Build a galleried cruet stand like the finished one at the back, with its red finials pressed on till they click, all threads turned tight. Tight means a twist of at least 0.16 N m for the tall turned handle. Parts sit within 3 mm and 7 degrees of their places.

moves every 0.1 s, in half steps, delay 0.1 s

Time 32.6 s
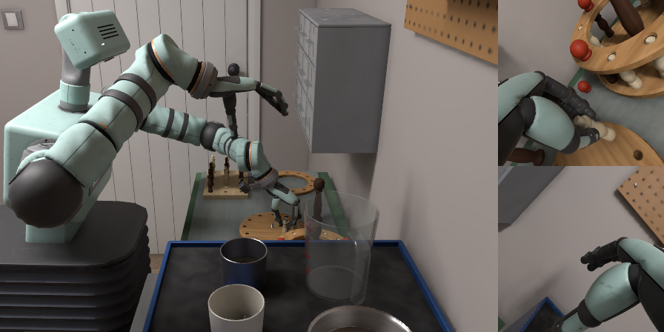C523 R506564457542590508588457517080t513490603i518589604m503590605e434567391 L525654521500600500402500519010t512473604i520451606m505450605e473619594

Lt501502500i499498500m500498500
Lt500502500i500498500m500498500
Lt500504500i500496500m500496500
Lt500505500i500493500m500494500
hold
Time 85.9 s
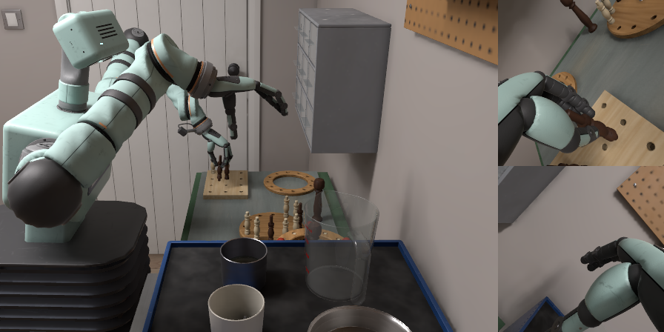C523 R506564457542590508588457517080t513490603i518589604m503590605e434567391 L481645597500600501401500513009t512470604i520449606m505449605e412570647

L566496432498474499500e600698509
L569494427501476498500
L569492422501476498500
L569494422501476498500
L569494427502476496500
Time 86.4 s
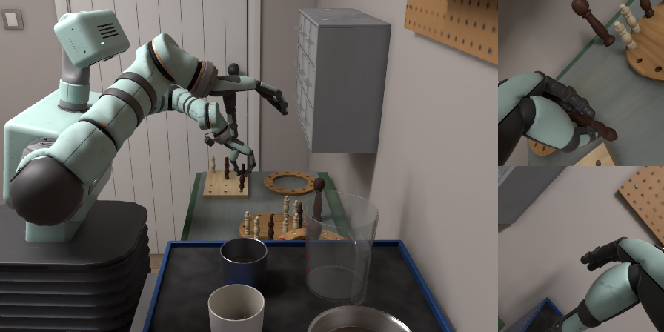C523 R506564457542590508589457517080t513490603i518589604m503590605e434567391 L499644578499600499401499489009t512470604i520449606m505449605e442607639

L568494429502474496500
L565498431501474498500
L559506438501476498500
L547516454501482498500
L524526478
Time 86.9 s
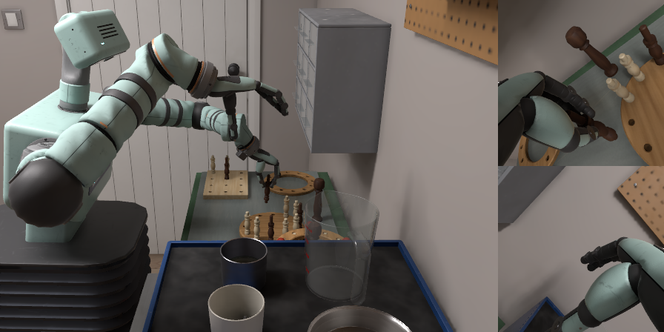C523 R506564457542590508589457517080t513490603i518589604m503590605e434567391 L517645559499600500406499467009t512470604i520449606m505449605e464612617

L504524495
L497512501
hold
hold
hold
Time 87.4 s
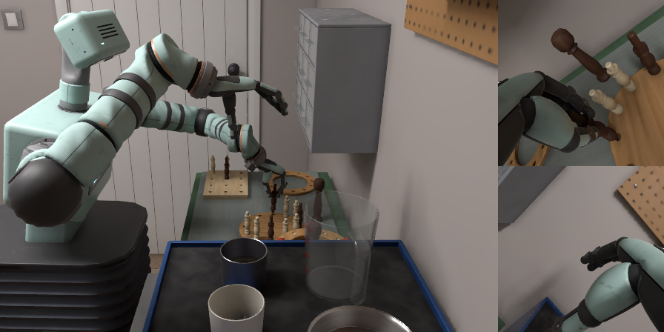C523 R506564457542590508588457517080t513490603i518589604m503590605e434567391 L519650557500600500406500465009t512470604i520449606m505449605e464614616

L499500502
L499504502
L499506502
L499506502
L499506502
